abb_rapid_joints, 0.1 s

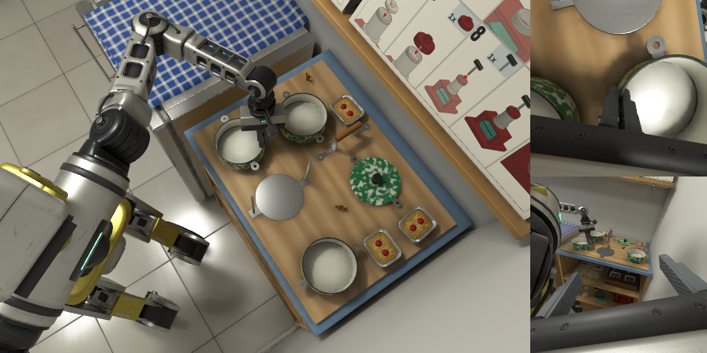R joints -27 34 83 139 -31 91 -54, 180 -270 313, 41 90 -14, 87 -33 37, 110. L joints 116 114 -122 118 -88 77 -59, 276 429 42, 14 -28 -95, -89 -45 0, 4. Torso joints 412. Base. Camera 451 24 1055, -12 29 -95, 92 38 0
T_ROB_R: MoveAbsJ [-27.4,33.7,83.1,139.2,-30.7,90.9,-53.9], vmax, fine, tool0;
T_ROB_R: g_MoveTo 110.0;
T_ROB_L: MoveAbsJ [115.6,114.2,-122.4,117.6,-87.7,77.3,-58.7], vmax, fine, tool0;
T_ROB_L: g_MoveTo 3.8;
Set_torso [412.0];
Set_base [0.0,0.0,0.0];

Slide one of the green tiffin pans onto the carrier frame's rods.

T_ROB_R: MoveAbsJ [-27.4,33.6,83.0,139.2,-30.8,91.0,-54.0], vmax, fine, tool0;
T_ROB_L: MoveAbsJ [116.5,114.5,-117.6,119.3,-86.1,81.8,-55.1], vmax, fine, tool0;
T_ROB_L: g_MoveTo 0.0;
Set_base [-0.3,-0.1,0.0];
